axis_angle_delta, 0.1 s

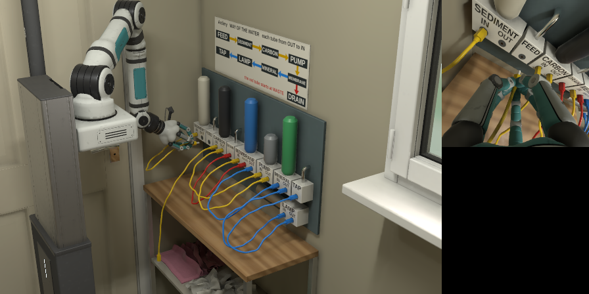R 532 232 1019, 83 -5 -56, -23 -94 -26, 7, tips 0 -10 146, 9 -3 144, 7 9 146, -7 11 146, -11 -5 145. Base. Camera -578 -1834 1956, 48 79 -38, 85 -52 -1

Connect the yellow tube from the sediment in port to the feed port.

position: 1.7 0.2 -0.5; rotation: -0.12 -0.44 0.89 3.4; gripper: 3.4; thumb: 0.0 3.0 -2.4; index: -3.5 1.1 -3.4; middle: -2.4 -3.2 -3.8; ring: 2.3 -3.3 -3.7; little: 3.7 1.3 -3.5
base: 0.0 0.0 0.0
